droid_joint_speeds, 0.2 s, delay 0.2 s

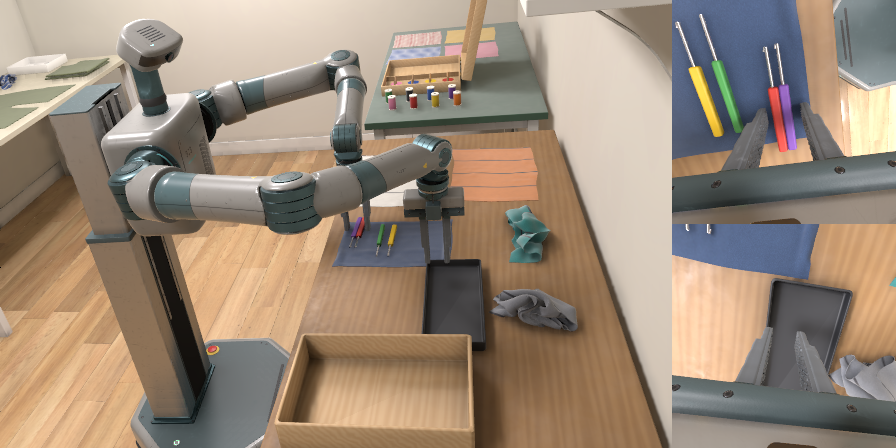R joints 98 30 -100 77 98 -85 -41, 715 -208 84, 0 0 -100, 100 -6 0, 32. L joints 96 25 -105 116 90 -76 -7, 505 60 20, 0 0 -100, -99 13 0, 46. Torso joints 606. Base. Camera 711 -1421 895, -15 85 -50, 99 10 -13

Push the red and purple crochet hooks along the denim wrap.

[0.00, 0.00, 0.00, 0.00, 0.00, 0.00, 0.00, 0.75, 0.00, 0.00, 0.00, 0.00, 0.00, 0.00, 0.00, 0.64, 0.000, 0.000, 0.000, 0.00]
